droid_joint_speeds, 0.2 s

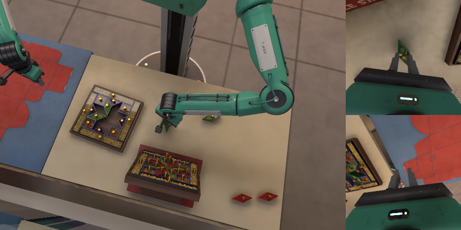R joints 83 66 -107 103 -98 68 -136, 531 -406 153, 0 0 -100, -8 -100 0, 24. L joints 69 38 -109 108 62 -67 62, 462 156 44, 0 1 -100, -29 -96 -1, 24. Torso joints 789. Base. Camera 806 247 1139, -33 -7 -94, -35 93 5

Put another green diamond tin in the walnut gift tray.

[0.00, 0.00, 0.00, 0.00, 0.00, 0.00, 0.00, 0.78, 0.00, 0.00, 0.00, 0.00, 0.01, 0.00, -0.02, 0.78, 0.000, 0.000, 0.000, 0.00]
